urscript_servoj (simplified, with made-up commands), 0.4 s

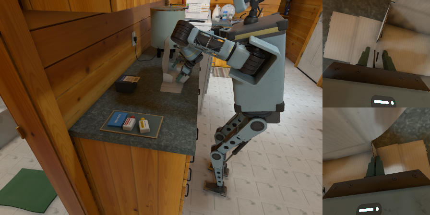R joints 103 47 -98 111 52 -62 64, 552 -186 43, 54 12 -83, 21 -98 0, 2. L joints 126 4 -123 114 65 -72 129, 443 25 32, 52 12 -85, 21 -98 0, 36. Torso joints 473. Base. Camera 96 1128 564, 32 -76 -56, -92 -40 1
right: servoj([1.7920, 0.8118, -1.7163, 1.9393, 0.9096, -1.0833, 1.1115])
right: rq_move(250)
left: servoj([2.1936, 0.0754, -2.1530, 1.9900, 1.1351, -1.2512, 2.2517])
left: rq_move(171)
set_torso([0.473])
set_base([0.000, 0.000, 0.0000])

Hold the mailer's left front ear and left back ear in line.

right: servoj([1.7857, 0.8031, -1.7213, 1.9201, 0.9280, -1.0747, 1.0950])
right: rq_move(254)
left: servoj([2.1722, 0.0794, -2.1880, 1.9043, 1.1132, -1.2029, 2.1921])
left: rq_move(205)
